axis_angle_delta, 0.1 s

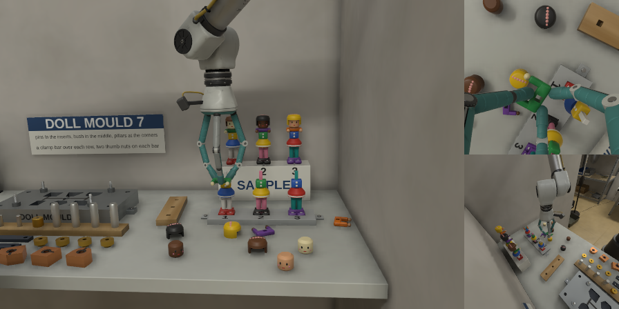R 290 -485 122, -1 0 -100, 95 -33 0, 20, tips 0 -17 200, 15 9 199, -12 8 200. Base. Camera -541 -339 344, 96 -20 -20, -21 -98 -3

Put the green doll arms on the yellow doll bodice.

position: 6.0 -1.9 1.5; rotation: -0.03 -0.03 1.00 0.7; gripper: 0.5; thumb: 0.0 0.3 -0.1; index: -0.2 -0.1 -0.1; middle: 0.3 -0.4 -0.1
base: 0.0 0.0 0.0
